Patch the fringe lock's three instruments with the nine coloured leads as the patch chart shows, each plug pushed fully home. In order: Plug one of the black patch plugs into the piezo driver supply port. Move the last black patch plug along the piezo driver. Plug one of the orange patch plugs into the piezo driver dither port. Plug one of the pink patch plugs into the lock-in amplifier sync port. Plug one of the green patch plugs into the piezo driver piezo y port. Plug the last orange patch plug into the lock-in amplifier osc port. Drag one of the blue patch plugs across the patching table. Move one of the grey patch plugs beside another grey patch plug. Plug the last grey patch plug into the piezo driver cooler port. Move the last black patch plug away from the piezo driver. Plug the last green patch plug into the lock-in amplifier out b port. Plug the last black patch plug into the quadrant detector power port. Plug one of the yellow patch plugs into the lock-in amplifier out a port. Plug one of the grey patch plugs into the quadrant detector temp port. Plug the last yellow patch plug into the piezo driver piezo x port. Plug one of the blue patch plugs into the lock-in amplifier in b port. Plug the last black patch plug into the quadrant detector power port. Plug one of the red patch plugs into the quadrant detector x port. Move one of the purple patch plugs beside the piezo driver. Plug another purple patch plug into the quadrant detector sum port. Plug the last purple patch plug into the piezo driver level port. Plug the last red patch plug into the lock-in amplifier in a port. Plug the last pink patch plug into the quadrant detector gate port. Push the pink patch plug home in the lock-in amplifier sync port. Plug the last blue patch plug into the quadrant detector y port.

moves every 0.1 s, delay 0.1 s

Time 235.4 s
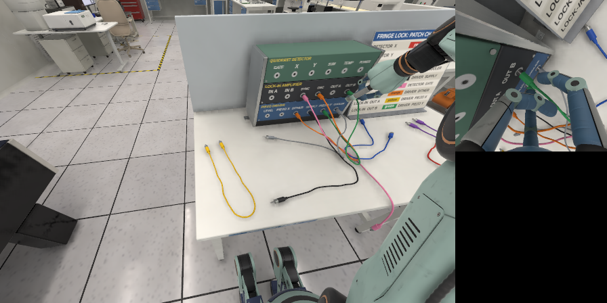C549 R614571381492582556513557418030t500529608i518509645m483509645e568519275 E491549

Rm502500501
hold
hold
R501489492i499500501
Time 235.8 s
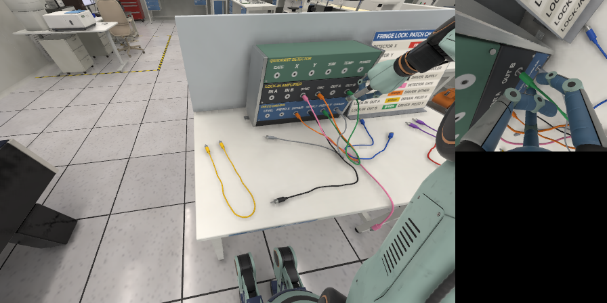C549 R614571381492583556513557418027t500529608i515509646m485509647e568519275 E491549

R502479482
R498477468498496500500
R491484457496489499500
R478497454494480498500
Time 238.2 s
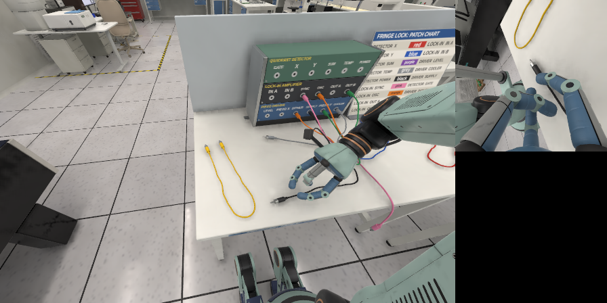C549 R545592297431564466557577528026t500529608i515509647m485509646e549509253 E491549

R494506497500505500500
R488511495501510500500
R485515493501513499500
R485518493500513499500
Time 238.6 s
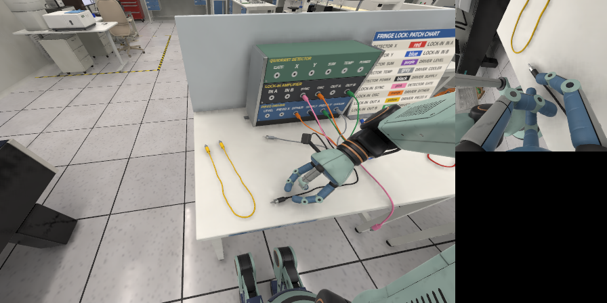C549 R540596295428564475561577521027t500529608i515509647m485509646e547508249 E491549

R489518495500508500500
R495515498500503500500
R499509499i501501500
Ri502508502m499508503
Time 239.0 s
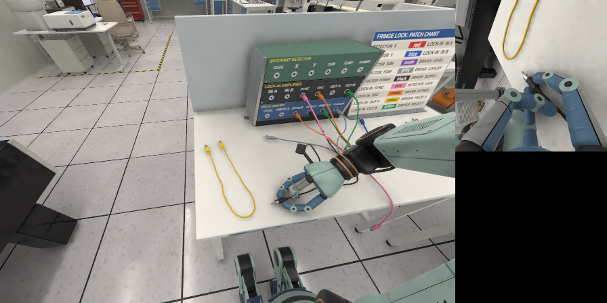C549 R537601294426564481562577517022t500529608i514502645m486502644e547508248 E491549

R498504500i503515503m497515505
Ri505520504m497519505
Ri508521505m494520505
Ri509523505m492522505
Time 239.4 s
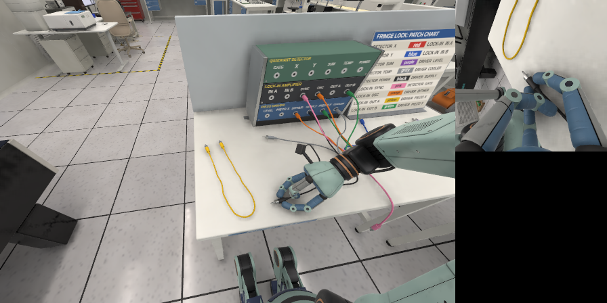C549 R537601294426564481562577517023t500529608i514505645m487505645e547508248 E491549

Ri503518504m497519504
Ri482499493m518499492
hold
hold
Ri486503495m515502494
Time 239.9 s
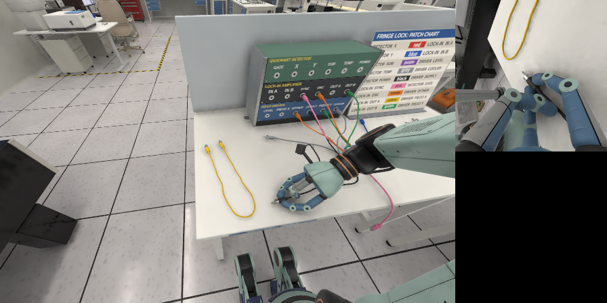C549 R537601294426564481562577517019t500529608i512502644m489502644e547508248 E491549

Rm515503495
hold
hold
hold
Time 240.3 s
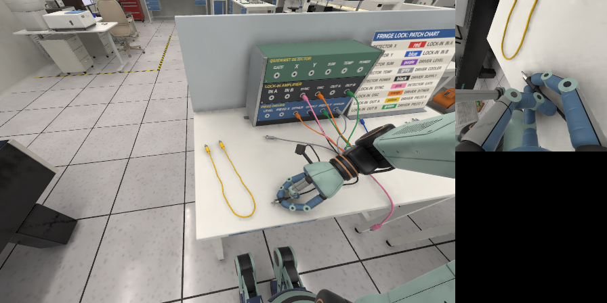C549 R537602294426565481563576517018t500528609i512502644m489502644e547508248 E491549

hold
hold
hold
hold
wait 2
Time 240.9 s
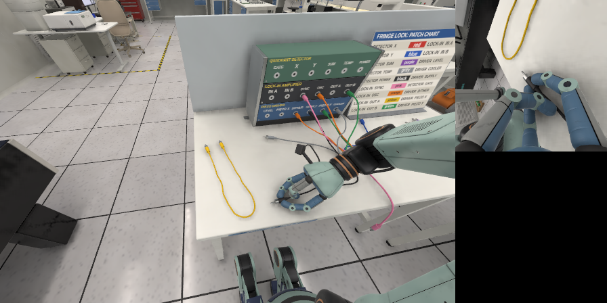C549 R537602294426565481563576517018t500529608i512502644m489502644e547508248 E491549

hold
hold
hold
hold
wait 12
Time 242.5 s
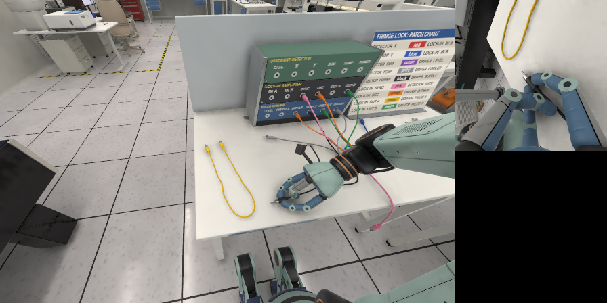C549 R537602294426565481563576517018t500529608i512502644m489502644e547508248 E491549

hold
hold
hold
hold
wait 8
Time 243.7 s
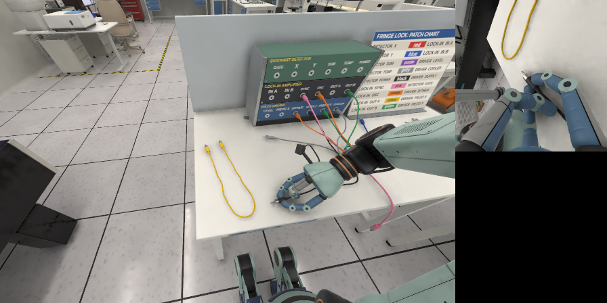C549 R537602294426565481563576517018t500529608i512502644m489502644e547508248 E491549

hold
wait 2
R499501500
R500499501
R500496502
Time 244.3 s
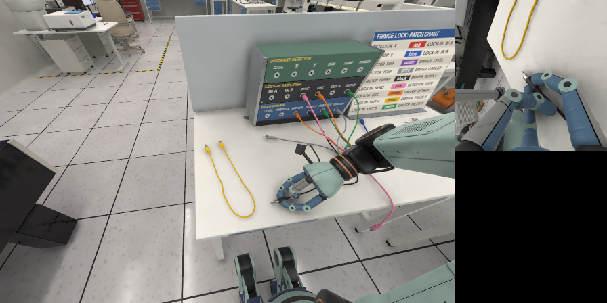C549 R537601294426565481563576517019t500529609i512503645m489503644e547508247 E491549

R501493503
R502489504
R503484505500501500500i484498493m516498493
R509473513501504498500m516498492
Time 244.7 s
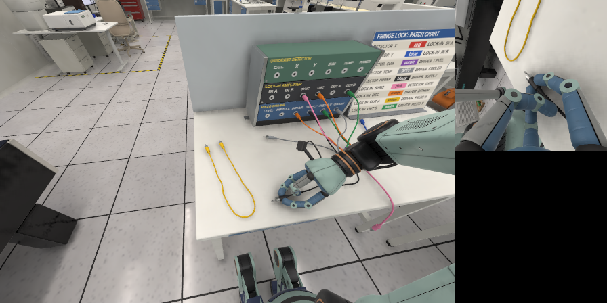C549 R538598296426565481562576517021t500529608i512507646m490506645e546508246 E491549

R517462521502508496500i483498492m517498492
R524461527502512495500
R529463532503515494500i482498492
R532466534503517494500
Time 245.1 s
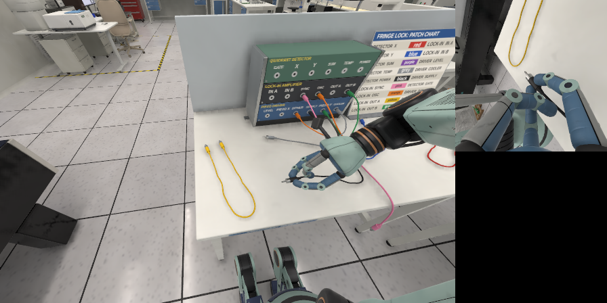C549 R546582306429570493569572509021t500529608i512507646m490506646e544508244 E491549

R533467534504517494500
R533467534504517494500
R533467534504518495500
R533467535505519495500
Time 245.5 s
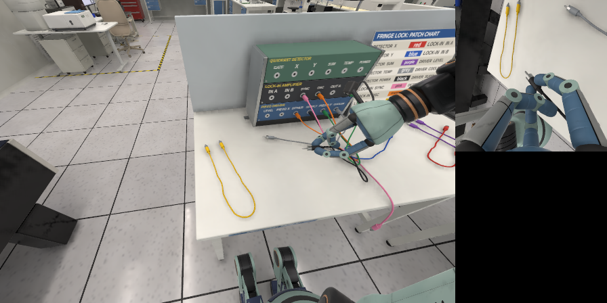C549 R561568321436576514576565495021t500529608i512507646m490506646e545508247 E491549

R533467534506518496500
R533467534506517496500
R534469535506518497500
R536472535505521499500
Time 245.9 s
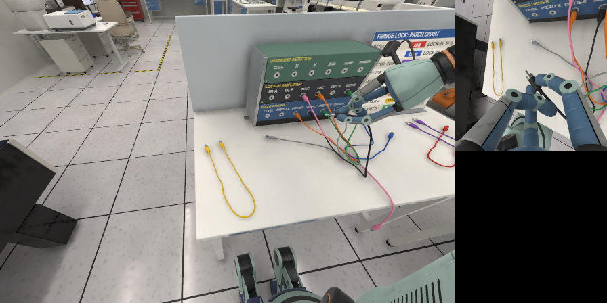C549 R577552339449578538576561477020t500529608i512509647m490505645e549509252 E491549

R539479534504525501500
R542489533504531505500
R544497531503535508500
R544503528503536511500
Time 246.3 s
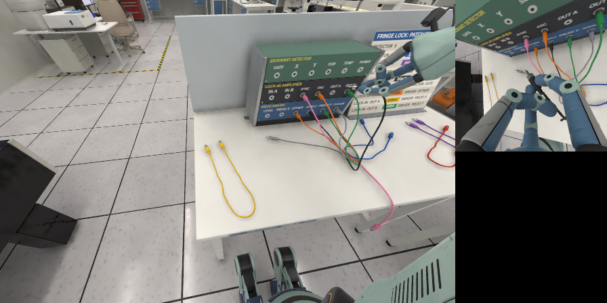C549 R593546352463574557560565454020t500529608i512509647m491505645e555510257 E491549

R542506527503536512500
R539510531504533512500
R530512535504527510500
R517512532502517506500
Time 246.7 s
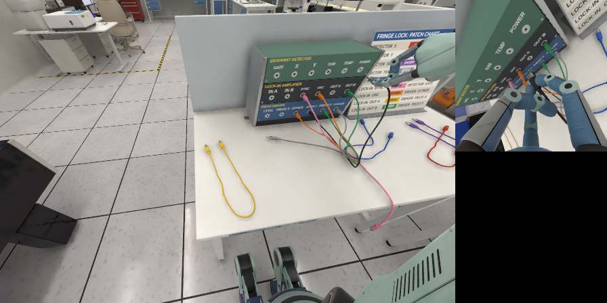C549 R611549365482567573520575437020t500529608i512509647m491504645e559512261 E491549

R505510525502508503500
R500507514
hold
R501501500500501499500
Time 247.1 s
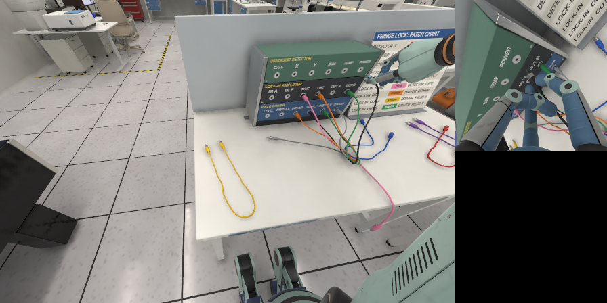C549 R613552374488565575510576436020t500529608i512509647m491504645e561513263 E491549

R501500500
hold
hold
hold
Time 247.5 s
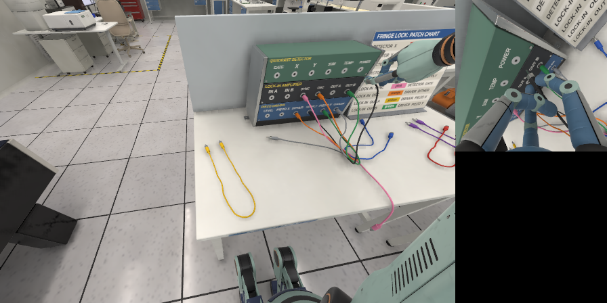C549 R614552374489565575510576436020t500529608i512509647m491504645e561513263 E491549

hold
R500497506501497501500
R501495511502493501500
R502496512502494501500
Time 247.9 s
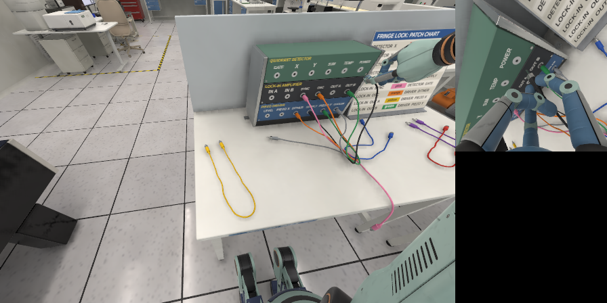C549 R614551376486564576511577437020t500529608i512509647m491504645e563514266 E491549

R501497511502496500500
R499498508
R499500505501499500500
R499500504
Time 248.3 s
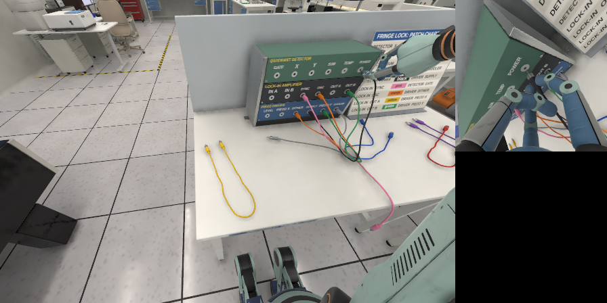C549 R614550380482562576515578439020t500529608i512509647m491504645e566516268 E491549

R499500505
R499500508
R499501508
R499502507
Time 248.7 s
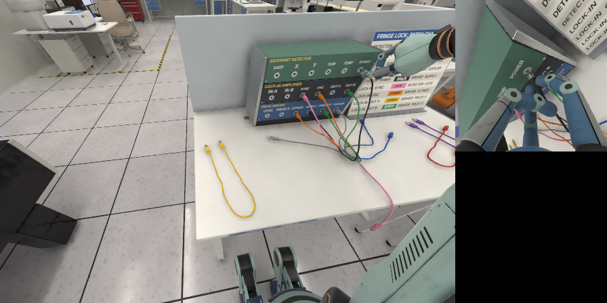C549 R613550382482562576515578440021t500529608i511511647m491504645e567517270 E491549

hold
hold
hold
hold
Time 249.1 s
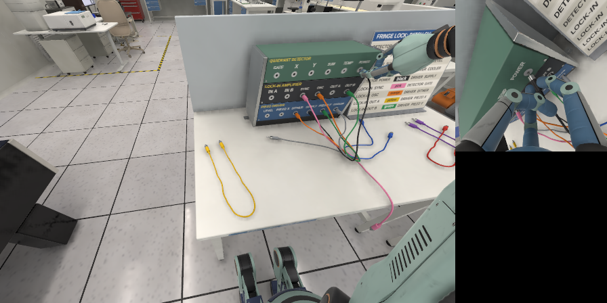C549 R613550383481562576515578440022t500529608i510513647m490505645e567517270 E491549

hold
hold
hold
hold
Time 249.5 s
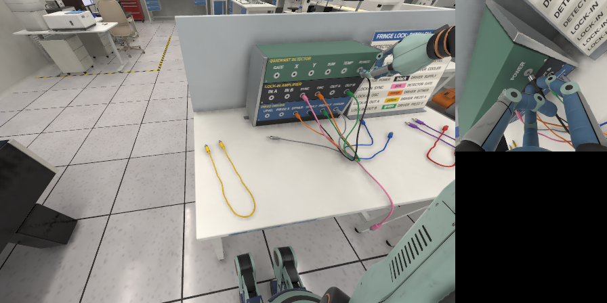C549 R613550383481562576515578440022t500529608i510513647m490505645e567517270 E491549

hold
hold
hold
R501500503
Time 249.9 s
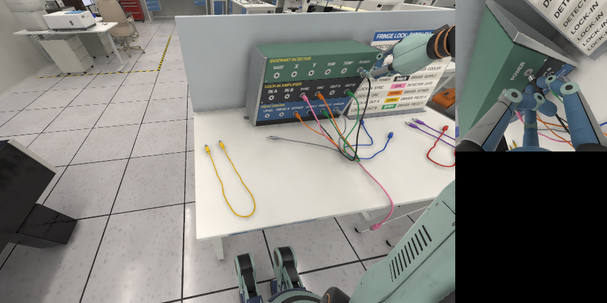C549 R613550383481562576515578440022t500529608i510513647m490505645e567517270 E491549

R502500502
R501500503
hold
R500501504
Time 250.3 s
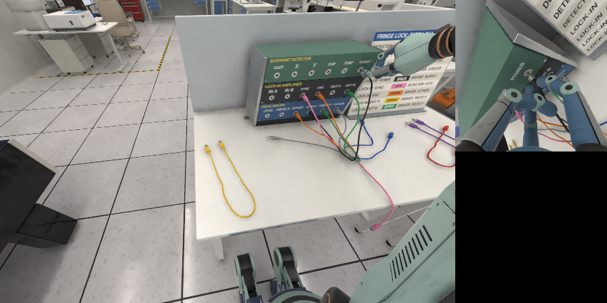C549 R614550382481562576515578440022t500529608i510513647m490505646e567517270 E491549

hold
hold
R499500503501500493500
R498500504502500485500
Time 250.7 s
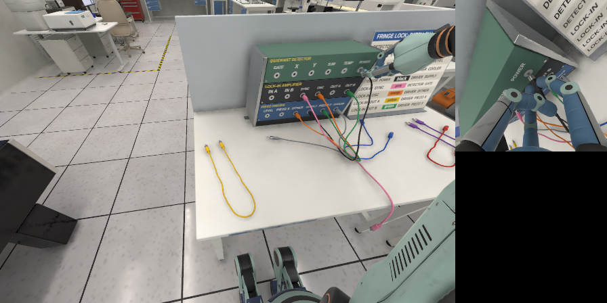C549 R614550383482562576516578440022t500529608i510513647m490505646e566516270 E491549

R497500503503501482500
R497501503503501483500
R500501504501500496500
R502501505499500510500
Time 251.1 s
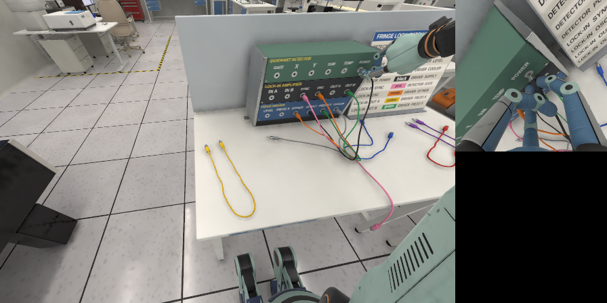C549 R613550383496562578533575442022t500529608i510513647m490505645e562514266 E491549

R503501505498500517500
R502501505498500518500
R502502505498500512500
hold
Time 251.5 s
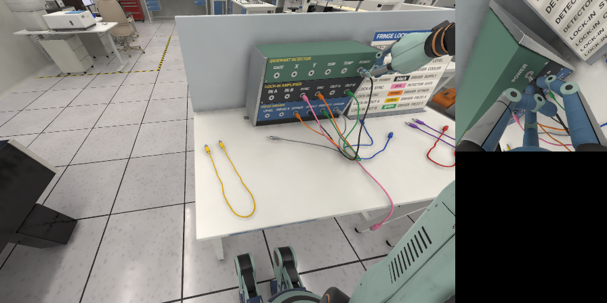C549 R614550383482562576516578440022t500529608i510513647m490505646e568517271 E491549

R499501504
hold
R499501504501501499500
R499501504502501492500
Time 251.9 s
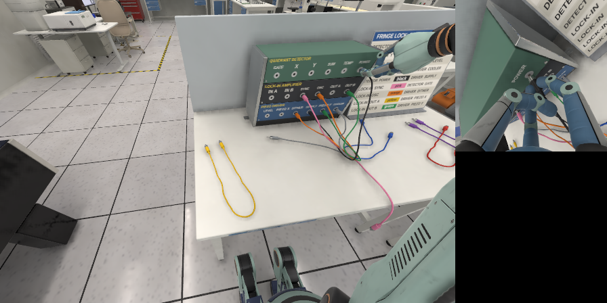C549 R614550383481563576515578439022t500529608i510513647m490505646e568517271 E491549

R497501504503500485500
R497501504503500482500
R497501504503500484500
R499501504501500497500
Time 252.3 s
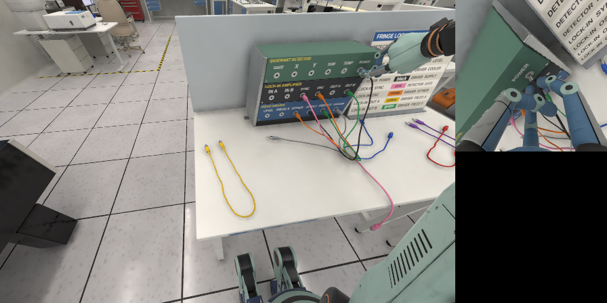C549 R613549383496562578533575442022t500529608i510513647m489505646e562514267 E491549

R502501504499501511500
R503502505497501517500
R502502505498500517500
R501502504499500511500
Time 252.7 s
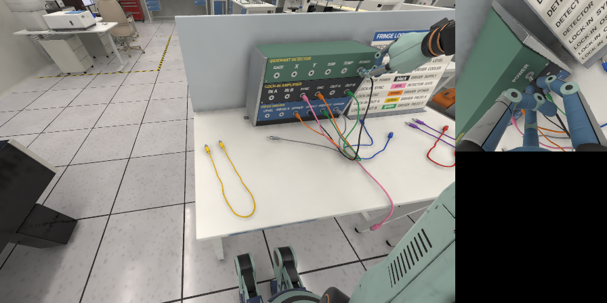C549 R614549384486563576520577440022t500529608i510513647m490505646e567517270 E491549

hold
R499501504
hold
Ri502501500m497503499
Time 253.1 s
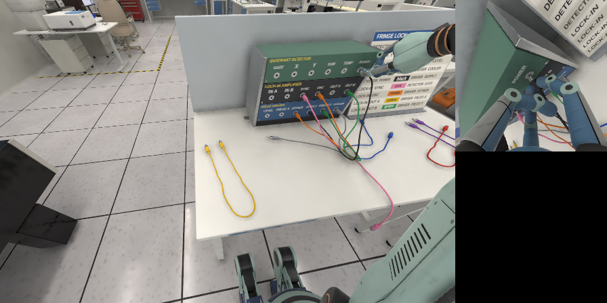C549 R614550384482562576515578439022t500529608i510513646m490505646e568517271 E491549

Ri504502500m492504499
Ri505502500
Rm491505500
Ri501501500m497502501
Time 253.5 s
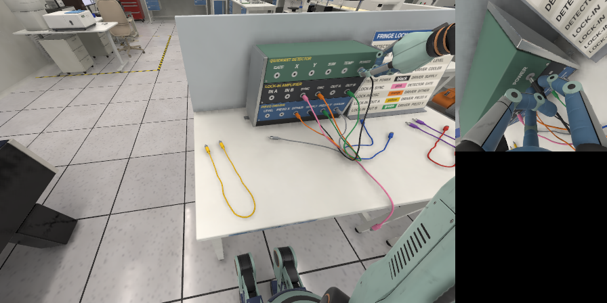C549 R614550384482562576514578439029t500529608i514515647m483509644e568517271 E491549

Ri499497500m501500501
Ri499495500m504498502
Ri500495500
Ri501496500
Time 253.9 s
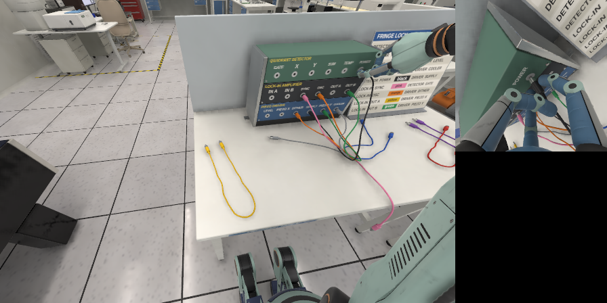C549 R614550384482562576514578440028t500529608i514511647m484509646e568517271 E491549

hold
Rm501500500
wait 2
R501501495492502498500
R501501491484504497500
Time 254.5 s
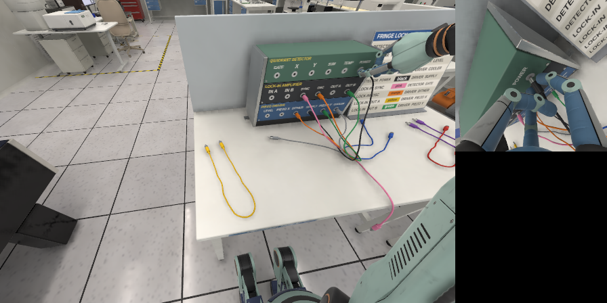C549 R614550384482563575514577438027t500529608i515509647m485508647e568518271 E491549

R501501489480506496500
R501502489481506496500
R501501493489504498500
R500500498496501499500
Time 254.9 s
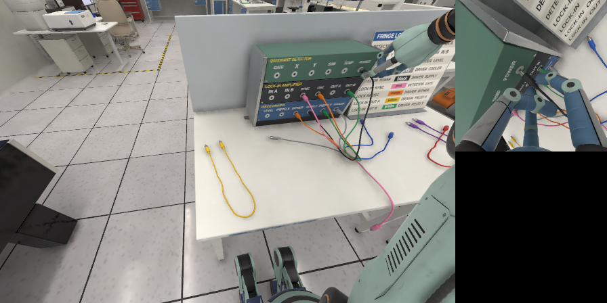C549 R614551379491582557513558419027t500529608i515509647m485508647e570520275 E491549

hold
hold
Ri492495500m509495499
Ri488493496m512493496
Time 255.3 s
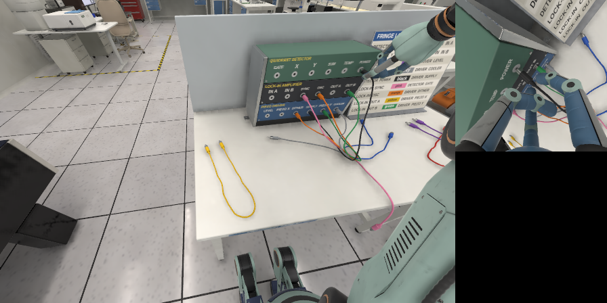C549 R614551379492583556513556418026t500529608i515509647m485508647e570520275 E491549

Ri487492495m513493495
Ri489494493m510494494
Ri484492489m516492490
Rm515493491
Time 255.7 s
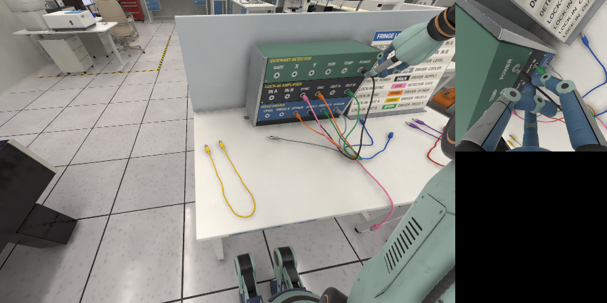C549 R614551379492583556513556418016t500529608i509503645m491503645e570520275 E491549

Ri484494491m515495492
Ri484496491
hold
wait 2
R500500502
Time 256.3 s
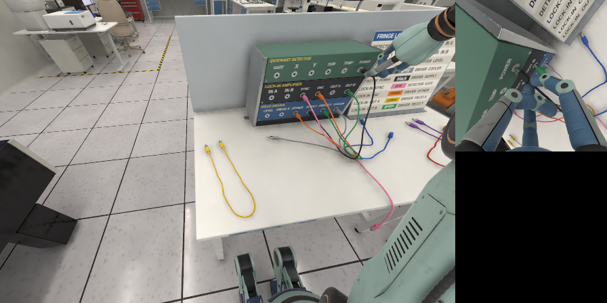C549 R614551378492583556513556418015t500529608i509502645m492501645e570520275 E491549

R500500504
R500500506
R499500509
R499501511
R498501512
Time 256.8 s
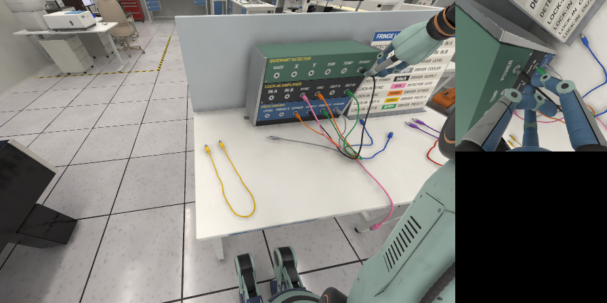C549 R614551380492583555513556418016t500529608i508505645m492504645e571521277 E491549

R498501512
R498502511
Rm515491491
Ri485490490
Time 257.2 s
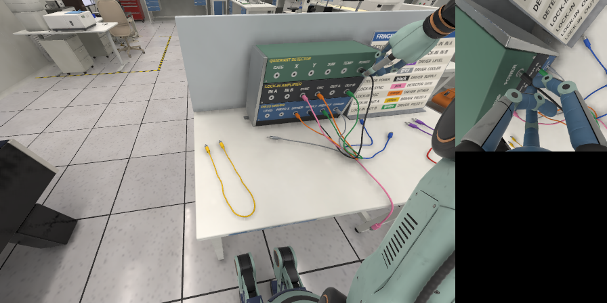C549 R614551382492583555513556418018t500529608i508507645m491507646e572522279 E491549

R499502503i485491490
R499502499
R499501499m515492491
hold
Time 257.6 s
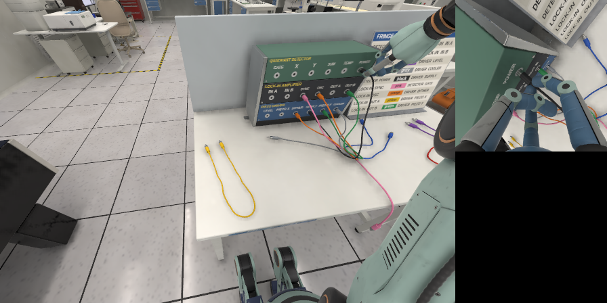C549 R614551380492583555513556418016t500529608i509504645m492504645e571521277 E491549

hold
hold
Ri502502498m498502499
R500500502i508504499m492504499
Ri508505499m492505499
